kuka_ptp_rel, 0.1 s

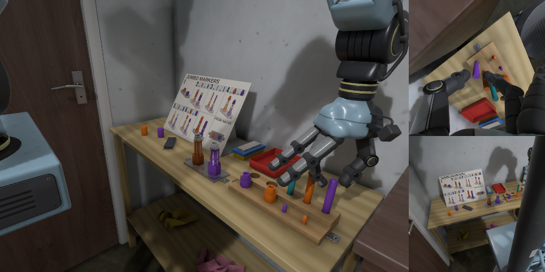R joints 53 39 30 103 -26 45 -149, 627 -337 924, 0 0 -100, -76 65 0, 27, tips 0 -26 176, 30 124 158, 0 24 178, -30 125 157. Torso joints 497. Camera 134 -455 1179, 63 69 -36, 74 -67 1

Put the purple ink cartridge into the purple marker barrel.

GRIP(19.9)
SET_thumb({thumb_x 0.0, thumb_y 2.5, thumb_z 0.1})
SET_middle({middle_x 0.0, middle_y -2.4, middle_z 0.1})
